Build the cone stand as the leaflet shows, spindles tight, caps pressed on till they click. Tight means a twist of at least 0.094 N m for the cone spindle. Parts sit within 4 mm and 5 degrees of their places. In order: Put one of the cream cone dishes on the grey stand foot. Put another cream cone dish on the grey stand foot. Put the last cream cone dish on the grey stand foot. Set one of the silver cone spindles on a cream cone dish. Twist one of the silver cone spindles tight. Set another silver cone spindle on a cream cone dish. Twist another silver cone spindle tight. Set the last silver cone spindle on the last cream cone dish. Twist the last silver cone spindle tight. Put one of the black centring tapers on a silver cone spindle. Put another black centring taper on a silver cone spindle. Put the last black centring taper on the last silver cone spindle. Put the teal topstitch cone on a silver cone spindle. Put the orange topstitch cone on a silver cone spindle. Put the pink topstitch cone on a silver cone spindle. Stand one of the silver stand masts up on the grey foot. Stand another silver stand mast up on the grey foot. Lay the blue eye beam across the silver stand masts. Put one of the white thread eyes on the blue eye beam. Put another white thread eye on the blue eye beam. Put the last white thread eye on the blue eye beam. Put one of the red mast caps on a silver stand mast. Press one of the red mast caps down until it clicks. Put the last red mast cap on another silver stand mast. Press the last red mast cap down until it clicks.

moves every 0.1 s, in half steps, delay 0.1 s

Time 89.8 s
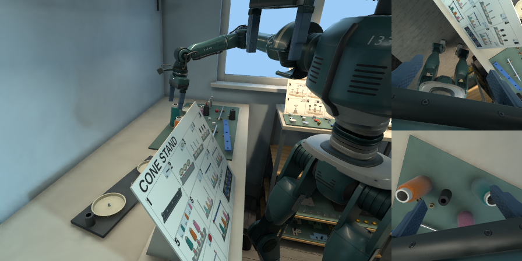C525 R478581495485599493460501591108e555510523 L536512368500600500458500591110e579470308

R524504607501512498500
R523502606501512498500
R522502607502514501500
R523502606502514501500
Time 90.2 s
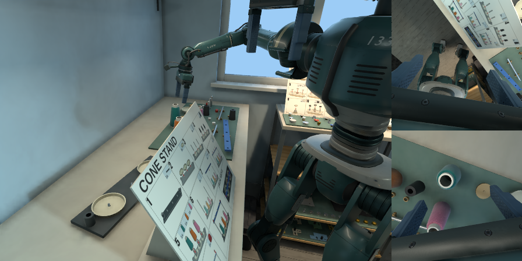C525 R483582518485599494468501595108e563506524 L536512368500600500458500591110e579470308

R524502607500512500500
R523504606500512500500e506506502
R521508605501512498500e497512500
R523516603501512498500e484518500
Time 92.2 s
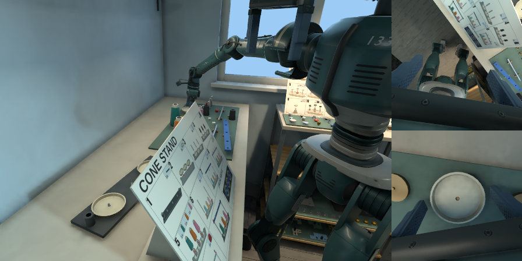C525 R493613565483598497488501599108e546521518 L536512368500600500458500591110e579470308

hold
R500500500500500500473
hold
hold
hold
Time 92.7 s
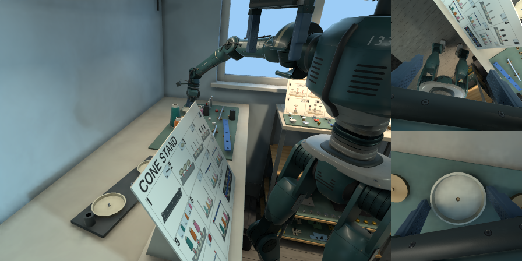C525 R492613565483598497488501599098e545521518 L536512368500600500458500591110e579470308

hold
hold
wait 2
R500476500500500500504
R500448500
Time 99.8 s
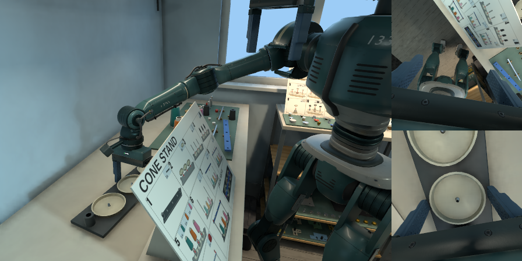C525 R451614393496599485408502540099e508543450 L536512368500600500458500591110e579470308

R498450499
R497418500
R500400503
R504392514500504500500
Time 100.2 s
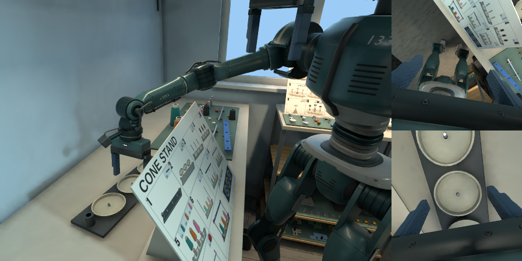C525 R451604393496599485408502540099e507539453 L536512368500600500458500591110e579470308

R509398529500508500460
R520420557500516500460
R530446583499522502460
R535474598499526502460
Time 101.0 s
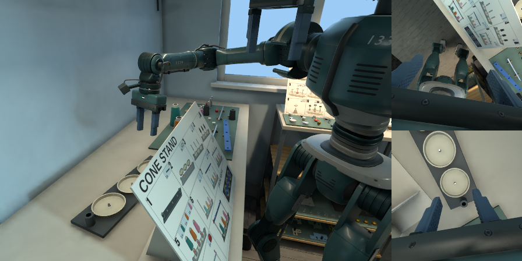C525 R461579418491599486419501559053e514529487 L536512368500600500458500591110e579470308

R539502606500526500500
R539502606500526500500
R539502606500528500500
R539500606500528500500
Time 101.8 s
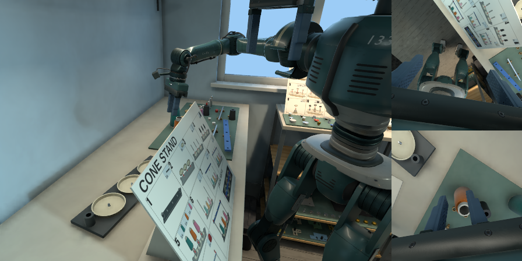C525 R479580466483598490452501588032e545516518 L536512368500600500458500591110e579470308

R540500607502526501500e582462527
R539500606502526501500
R538500603500528500500
R540500605500528500500
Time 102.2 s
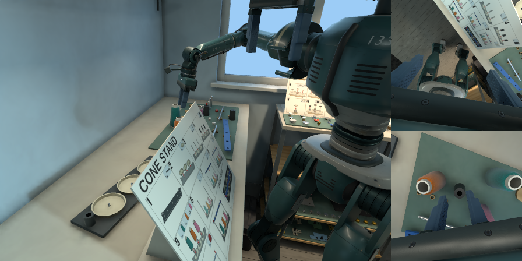C525 R487580489481598493470501595032e562507524 L536512368500600500458500591110e579470308

R540500607502528501500
R540500607502526501500
R540500607502526501500e552484500
R540500607502528501500e550494500
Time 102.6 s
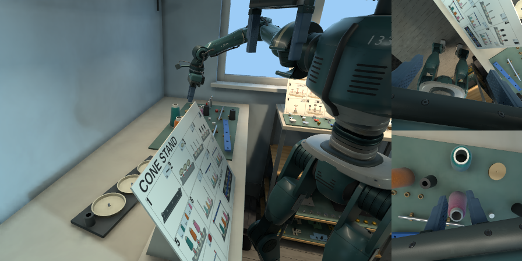C525 R495580511479598498490500600032e576500525 L536512368500600500458500591110e579470308

R541500606500528503500
R541500606500526503500
R541500606502526501500
R540500605502526501500
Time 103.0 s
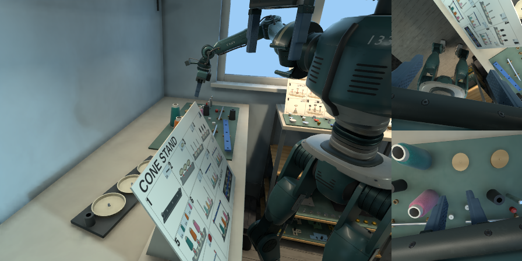C525 R504580534477597502511501599032e585499525 L536512368500600500458500591110e579470308

R540500607502528501500
R541500606502528501500e512514502
R541500606502528501500e507522504
R540500605502528501500
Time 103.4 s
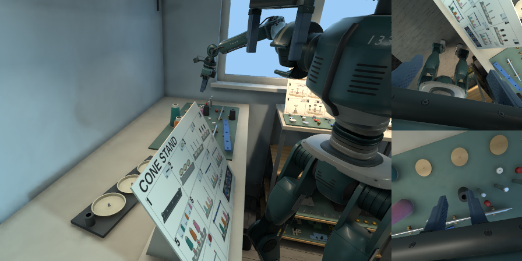C525 R513580557477597507531500595032e589500525 L536512368500600500458500591110e579470308

R541500606502526501500
R541502606502526501500
R538508603502526501500
R533532585503524500500
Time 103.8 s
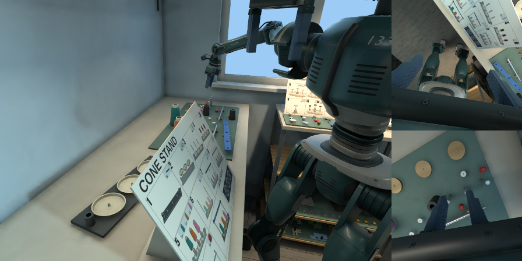C525 R522581580478597512549501587032e587505526 L536512368500600500458500591110e579470308

R527554567503518500500
R513556540502510501500
R504546517
R500528503
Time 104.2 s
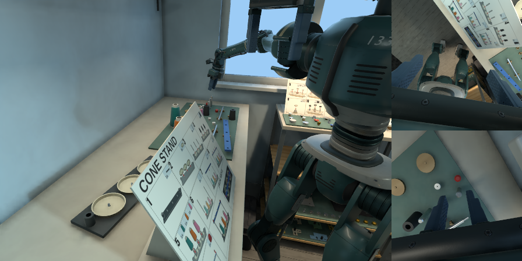C525 R527590595479597515560501580032e579515527 L536512368499600500458500591110e579470308

R498510499501500498500
hold
hold
R500518497
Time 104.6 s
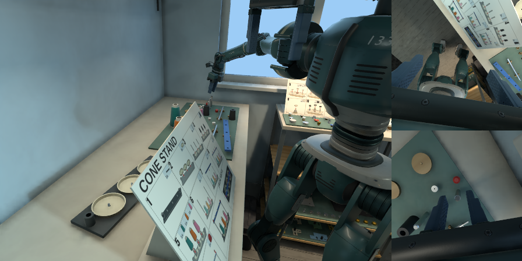C525 R527594595479597516561500580032e577517527 L536512368500600500458500591110e579470308

R498536496
R497548497
R500550500
R500546500
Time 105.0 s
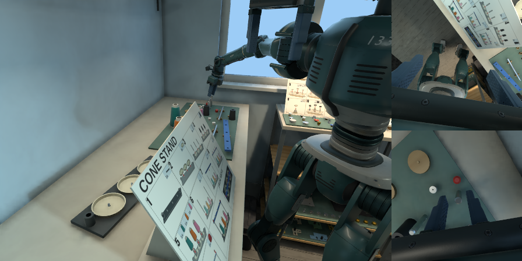C525 R527600594480597516561500580032e576520527 L536512368500600500458500591110e579470308

R500534500
R500520500
hold
R500500500
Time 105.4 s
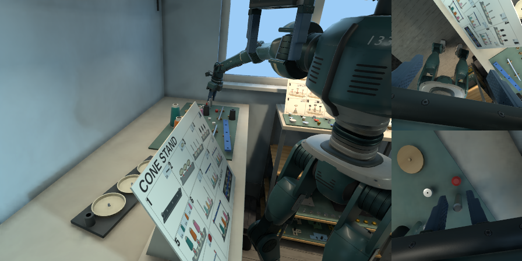C525 R527608594479597515561500580032e573525526 L536512368500600500458500591110e579470308

R500498500500500500468
hold
hold
hold
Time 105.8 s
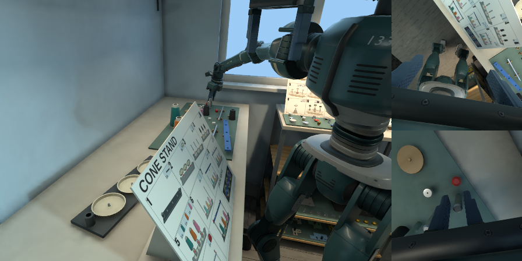C525 R527608594479597516561500580019e573525526 L536512368500600500458500591110e579470308

hold
hold
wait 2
R500478500e512486502
R500452500e523472504
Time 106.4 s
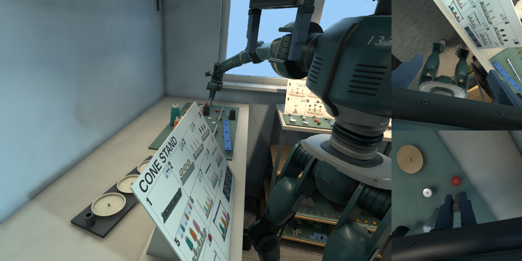C525 R527608594479597516561500580012e573525526 L536512368500600500458500591110e579470308

R501424498e526448506
R500406497e529440503 Le500500500
R495398488500498500500
R488400474499494502500
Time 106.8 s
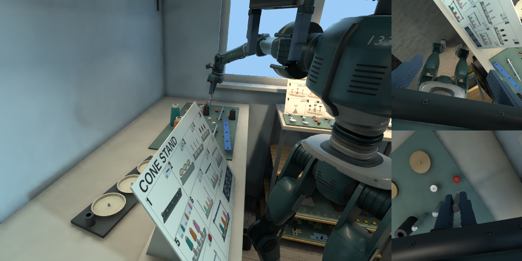C525 R527593594480597516560500580012e579516527 L536512368500600499458500591110e579470308

R479418448499490502500
R470442424499484502500
R464468406500480500500
R460488398500478500500
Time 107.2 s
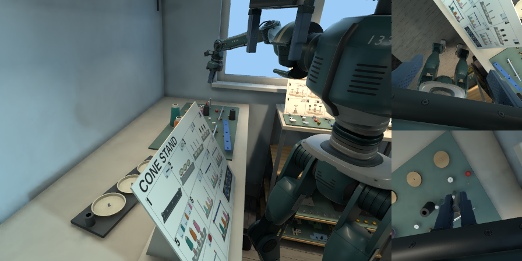C525 R524576586478597515556500583012e587502526 L536512368500600499458500591110e579470308

R460500395497478500500e519480493
R462502397497480500500e512486495
R460502395499478502500
R462502397500478500500
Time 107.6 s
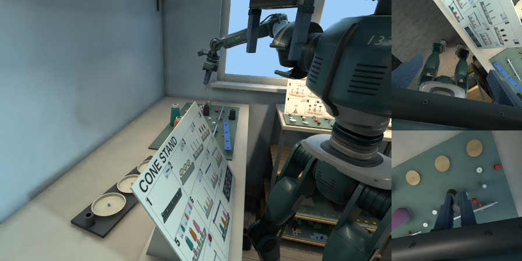C525 R515573562476597511541500591012e591496524 L536512368500600499458500591110e579470308

R460500395497478500500
R460500395497478500500
R460502395500478500500e480498502
R460502395500480500500
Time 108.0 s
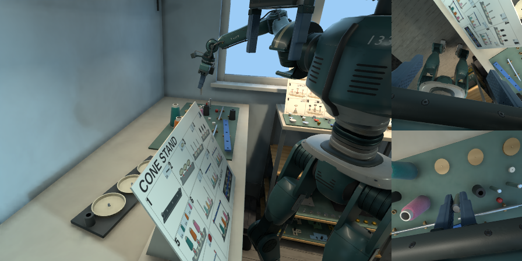C525 R507573540475597507525500597012e589493523 L536512368500600499458500591110e579470308

R462500397499480502500
R460500395497478500500
R462502397498478499500
R462502397500478500500
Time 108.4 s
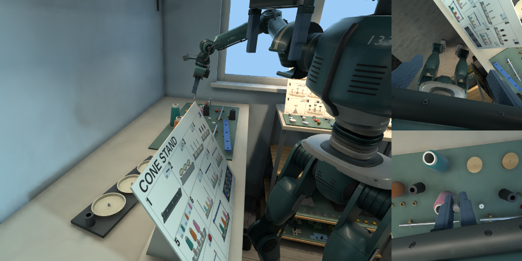C525 R498573517474597503510500600012e582493524 L536512368500600499458500591110e579470308

R460500395499478502500
R460500395499480502500
R462500397500480500500e435542500
R463500395500478500500
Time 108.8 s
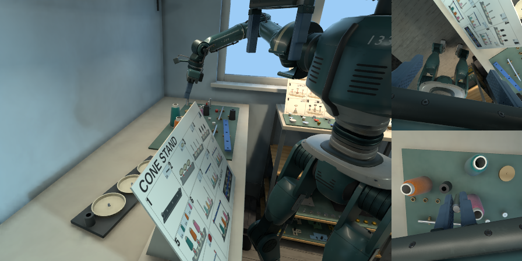C525 R490573495474597498494500600012e570498524 L536512368500600499458500591110e579470308

R462500397499478502500
R462502397499480502500
R460500395499480502500
R462500397500480500500
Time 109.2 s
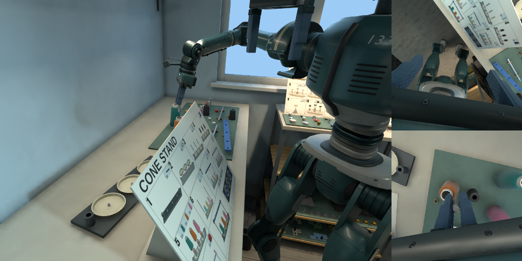C525 R482573473475597494478500598012e554508522 L536512368499600499458500591110e579469308

R463500395500478500500
R463500395500478500500
R463500395499478502500
R462502397499480502500
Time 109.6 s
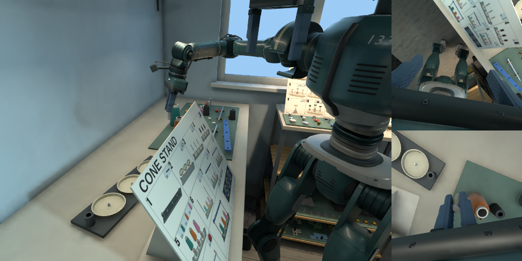C525 R474573451476597490462500593012e536522513 L536512368499600499458500591110e579469308

R462504397500480500500
R463510398500480500500
R468532408500480500500
R473554417499482502500
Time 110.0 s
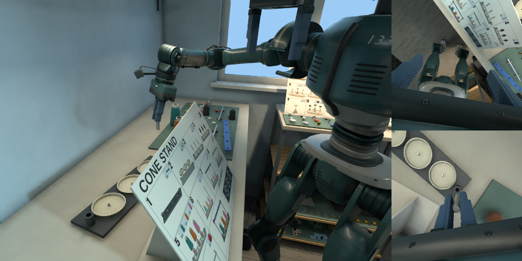C525 R467574431478597487450500587012e521531496 L536512368499600499458500591110e579469308

R481576442499488502500
R489586467499494502500
R495574488
R500552497500498500500e501510496
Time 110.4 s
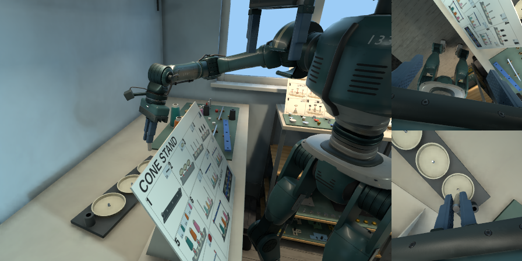C525 R461589415479597484441500581012e516539485 L536512368500600500458500591110e579469308

R502526501
hold
hold
hold
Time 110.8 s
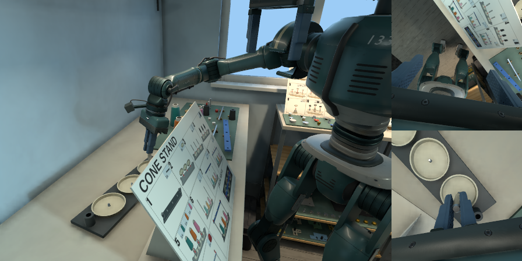C525 R461596415479597484440500580012e516541484 L536512368500600500458500591110e579469308

R499514502
R499528502500500497500
R499530502
R500520500
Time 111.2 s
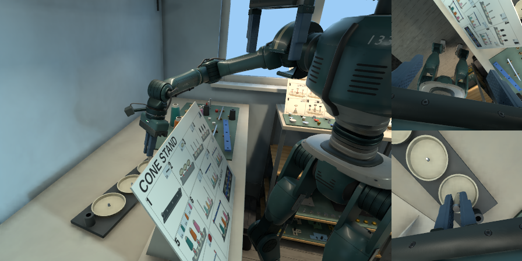C525 R461599415480597484440501580012e516542484 L536512368500600500458500591110e579469308

R500514500
R500514500
R500514500
R500514500
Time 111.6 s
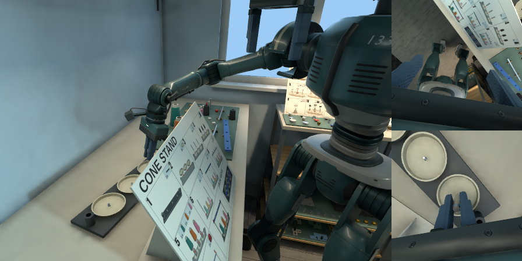C525 R461602415480597484440501580012e517543483 L536512368500600500458500591110e579469308

hold
hold
hold
R502504501498500499515
hold
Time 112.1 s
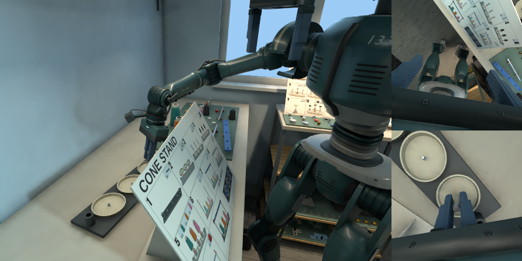C525 R461604415480597484440501580012e517543483 L536512368500600500458500591110e579469308

hold
hold
R500500500501500498500
R500500500505500494500
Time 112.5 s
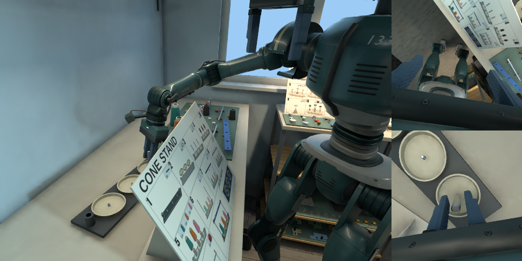C525 R461604415481597483440502580027e517544483 L536512368500600500458500591110e579470308

R502500501510500488500
R503500503516500482500
R506500502519500477500
R506498502517500480500
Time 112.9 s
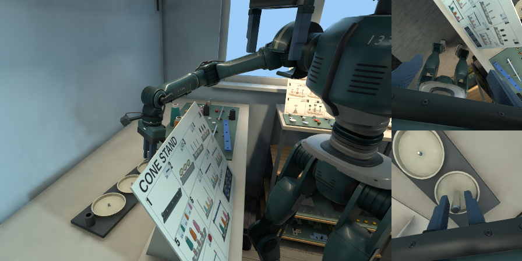C525 R461604416491599492440501580027e514543479 L536512368500600500458500591110e579469308

R504498501513500488500
R502500501508500494500
hold
hold
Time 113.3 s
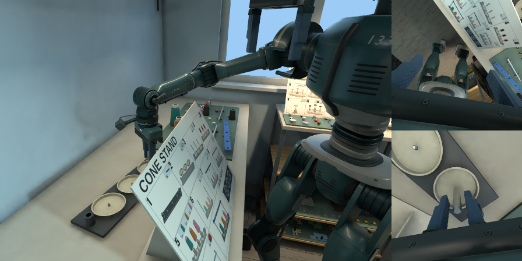C525 R462604416500600500440500580027e512543472 L536512368500600500458500591110e579469308

hold
R500500500500500500494
hold
hold
hold
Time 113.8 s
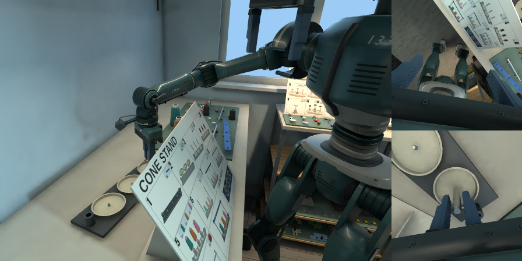C525 R462604416500600500440500580021e511543472 L536512368500600500458500591110e579469308

R500498500500478500500
R500500500500438500500
R500500500498408499500
R500500500500398497500
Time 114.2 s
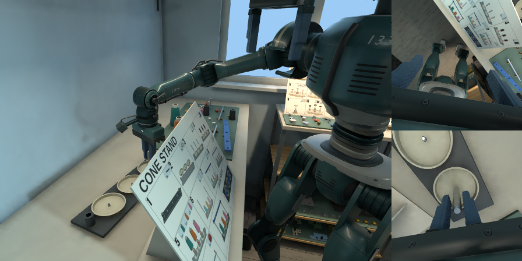C525 R462604416500600500420500559021e511542472 L536512368500600500458500591110e579469308

R500498500500398500500
R500500500500400500500
R500500500501398498500
R500500500501398498500
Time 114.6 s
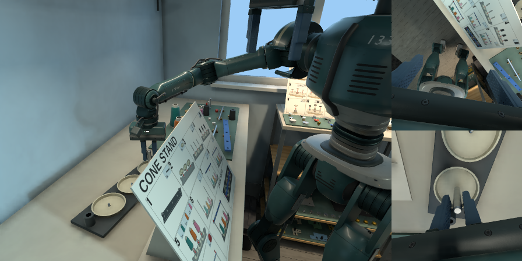C525 R462604416500600500401500488021e511540472 L536512368500600500458500591110e579469308

R500500500500400500500
R499500502500398500500
R500500500501398498500
R500500500501398498500
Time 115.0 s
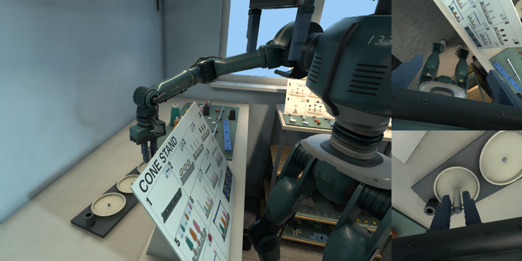C525 R462604416499600500429499430021e510539473 L536512368500600500458500591110e579469308

R500500500501396498500
R500500500501398498500
R500500500501398498500
R500500500500400497500
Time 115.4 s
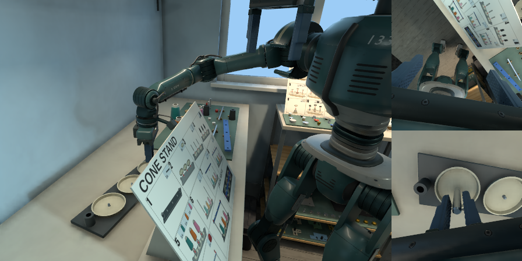C525 R462604416500600500506500400021e510537472 L536512368500600500458500591110e579469308

R500500500498422499500
R500500500500462500500
hold
hold
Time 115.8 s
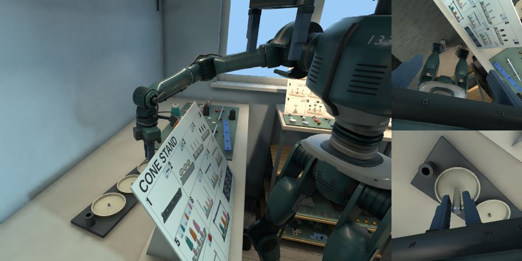C525 R462604416500600500549500413021e510536473 L536512368500600500458500591110e579469308

R500500500500500500479
hold
hold
hold
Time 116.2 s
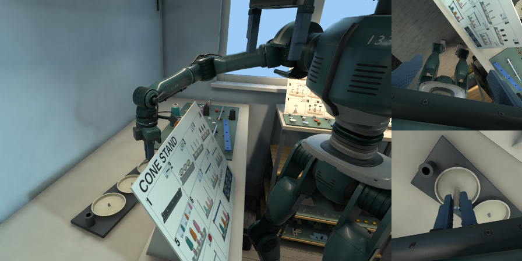C525 R462604416500600500549500413012e510536472 L536512368500600500458500591110e579469308

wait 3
R500502500
R500502500500524500500
R500504500500566500500
R500504500502594501500
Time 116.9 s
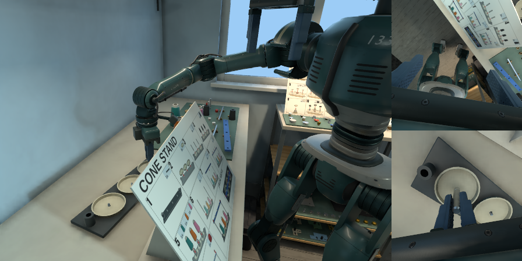C525 R462604416500600499537499407012e510537472 L536512368500600500458500591110e579469308

R500504500502604501500
R500504500502606501500
R500502500500606503500
R500502500500608503500
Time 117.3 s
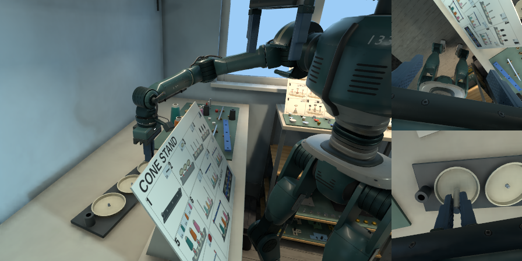C525 R462604416500600500463500407012e510538472 L536512368500600500458500591110e579469308

R500502500502606501500
R500502500500606500500
R500502500499606502500
R502502501500606503500
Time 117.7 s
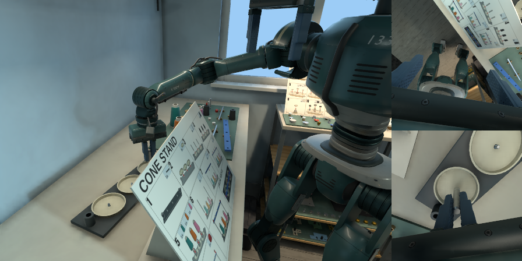C525 R462604416500600500408500460012e510539472 L536512368500600500458500591110e579469308

R502502501502606501500
R502502501500608500500
R502502501499606502500
R502502501502606501500
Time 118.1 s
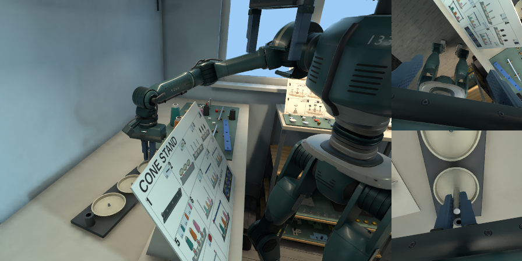C525 R462604416500600500407500537012e511541472 L536512368500600500458500591110e579469308

R502502501502606501500
R502502501500606503500
R502502501500606503500
R502502501502606501500
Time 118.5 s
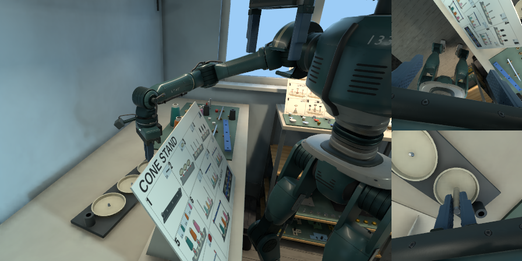C525 R462604416500600500451500587012e512543472 L536512368500600500458500591110e579469308

R502502501502606501500
R503502500502606501500
R503502500502606501500
R503502500502608501500
